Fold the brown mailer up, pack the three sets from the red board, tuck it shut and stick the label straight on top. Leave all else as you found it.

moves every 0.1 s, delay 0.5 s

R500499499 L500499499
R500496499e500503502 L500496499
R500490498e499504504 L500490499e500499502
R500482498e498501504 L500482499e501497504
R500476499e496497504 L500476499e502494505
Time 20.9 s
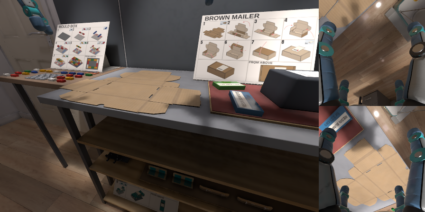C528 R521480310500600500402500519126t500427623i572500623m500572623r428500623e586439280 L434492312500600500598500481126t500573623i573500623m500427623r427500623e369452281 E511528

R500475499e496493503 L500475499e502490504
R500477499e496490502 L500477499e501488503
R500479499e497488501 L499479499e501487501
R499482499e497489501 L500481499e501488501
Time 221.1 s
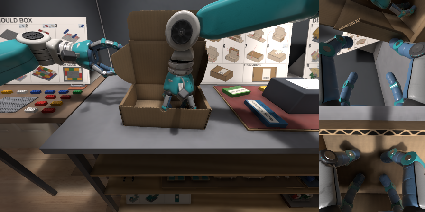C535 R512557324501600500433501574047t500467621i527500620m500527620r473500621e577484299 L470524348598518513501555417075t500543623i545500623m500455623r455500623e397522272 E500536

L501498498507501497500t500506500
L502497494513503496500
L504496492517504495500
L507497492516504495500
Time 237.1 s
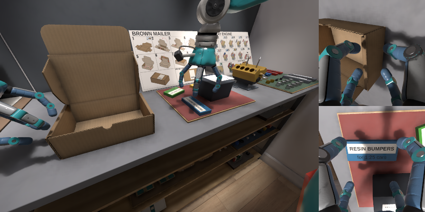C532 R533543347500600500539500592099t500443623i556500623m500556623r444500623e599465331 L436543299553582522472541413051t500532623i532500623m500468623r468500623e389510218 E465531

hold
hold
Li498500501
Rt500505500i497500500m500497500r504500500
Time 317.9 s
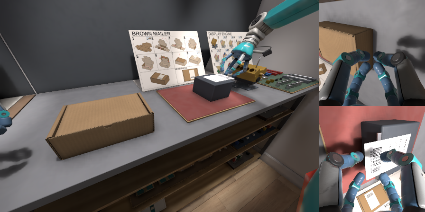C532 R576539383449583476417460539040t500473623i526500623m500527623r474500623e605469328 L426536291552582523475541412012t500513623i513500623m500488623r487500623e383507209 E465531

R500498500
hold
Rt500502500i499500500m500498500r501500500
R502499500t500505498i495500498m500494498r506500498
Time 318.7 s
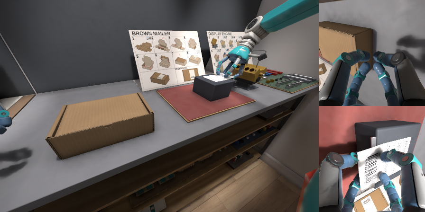C531 R572540382449583476417460539039t500474623i526500623m500526623r474500623e607469327 L426536291552582523475541412012t500513623i513500623m500488623r487500623e383507209 E465531

R503497501t500505500i490500500m500498500r505500500
R502496500t500505500i495500500m500501500r505500500
R502496500t500505500i494500499r505500500
R503496501t500506500i499500499r505500500
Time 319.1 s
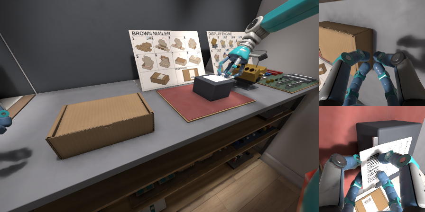C531 R573540382449583476417460539029t500479623i522500623m500522623r479500623e606469327 L426536291552582523475541412012t500513623i513500623m500488623r487500623e383507209 E465531

R503496502t500506499r505500500
R502496501t500507499r505500500
R501496500t500506500r505500500
R501497499t500505500r505500500
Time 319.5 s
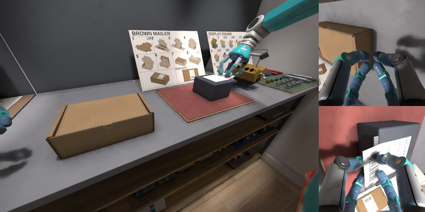C531 R574539382449583476417460539023t500484624i517500624m500521623r484500623e606469327 L426536291552582523475541412012t500513623i513500623m500488623r487500623e383507209 E465531

Rt500505500r506500500
Rt500505500r506500500
Rt500503498i495500498m500495498r505500497
Rt500503499i499500500m500499500r504500499
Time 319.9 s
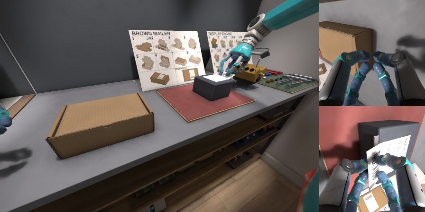C532 R575538383449583476417460539017t500491623i517500623m500522623r489500623e606468327 L426536291552582523475541412012t500513623i513500623m500488623r487500623e383507209 E465531

Rm500495500r505500498
hold
Rm500495500
Rm500495500
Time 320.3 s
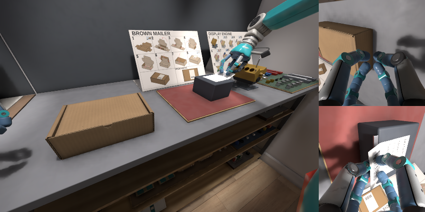C532 R575538383449583476417460539013t500494624i517500623m500521623r492500625e606468327 L426536291552582523475541412012t500513623i513500623m500488623r487500623e383507209 E465531

R501498499m500497500
Rt500507496i494500497m500495497r510500495
R501499499t500510494i489500495m500490494r515500492
Rt500511493i488500494m500488493r516500490
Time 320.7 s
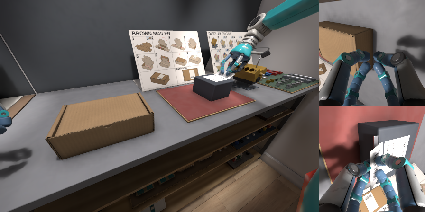C532 R575538383449583476417460539009t500494625i517500623m500516623r492500625e606468327 L426536291552582523475541412012t500513623i513500623m500488623r487500623e383507209 E465531

Rt500511494r516500490
R503496500t500512493i489500494m500489494r518500489
R504490501i489500494m500489494
R506485502
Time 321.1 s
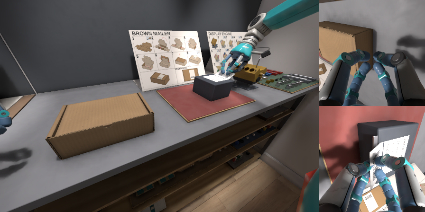C531 R575537383449583476417460539005t500495624i514500622m500514622r493500625e607468327 L426536291552582523475541412012t500513623i513500623m500488623r487500623e383507209 E465531

R505482501i493500497m500493497r517500489
R503480500t500509495i497500499m500497499r514500492
R503478501
R503475501
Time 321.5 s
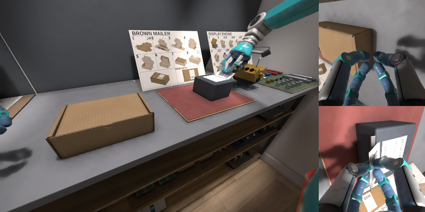C532 R575536383449583476417460539001t500495624i509500620m500509620r494500624e607468327 L426536291552582523475541412012t500513623i513500623m500488623r487500623e383507209 E465531

R503472501
R503468500
R503465500
R502474500
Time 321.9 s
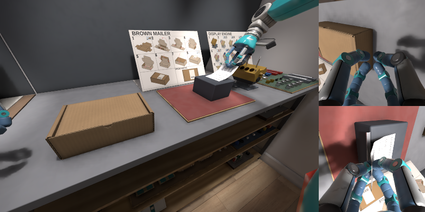C531 R577528383449583476417460539000t500495624i509500620m500509620r494500624e608464326 L426536291552582523475541412012t500513623i513500623m500488623r487500623e383507209 E465531

R501488499
hold
hold
R485498491500506499500
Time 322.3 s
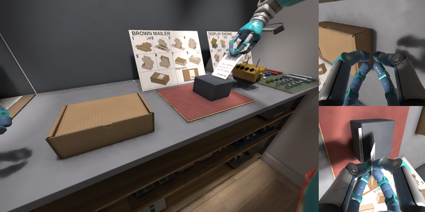C531 R578515384449583476417460539000t500495624i509500620m500509620r494500624e609460324 L426536291552582523475541412012t500513623i513500623m500488623r487500623e383507209 E465531

R469498481500513498500
R461496473501517497500t500510495i496500498
R458496472501518497500t500511494i495500497m500495498r516500491
R456497472500518497500t500512493i493500496m500494497r517500489
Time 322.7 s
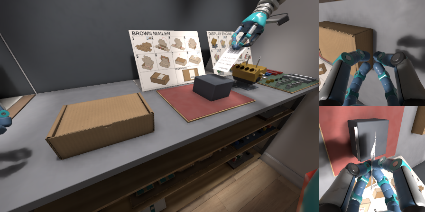C532 R578512384450583476417460539000t500495624i509500620m500509620r494500624e609459324 L426536291552582523475541412012t500513623i513500623m500488623r487500623e383507209 E465531

R456497472500518497500t500513492m500493496r518500488
R456497472501518497500t500511494i495500498m500496498r515500491
R456497472500518498500t500510494i497500498m500498498r514500492
R455498472500518498500
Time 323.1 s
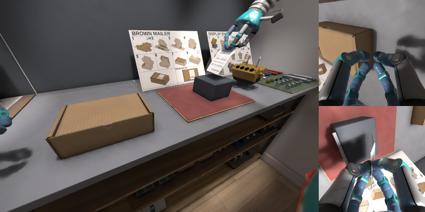C531 R563512375449585489426463556000t500495624i509500620m500509620r494500624e617452315 L426536291552582523475541412012t500513623i513500623m500488623r487500623e383507209 E465531

R455500472500518499500
R455500472499519500500m500497499
R456500472499519501500e484504519
R456501472500519501500
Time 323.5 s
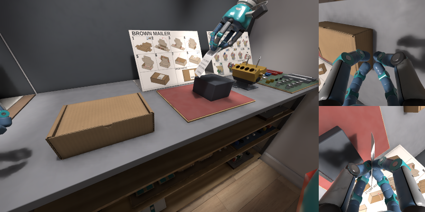C531 R544511363452588503442466574000t500495624i509500620m500509620r494500624e619448311 L426536291552582523475541412012t500513623i513500623m500488623r487500623e383507209 E465531

R455501472500519500500
R456502472500519501500
R456501473502519503500
R458502473504518504500
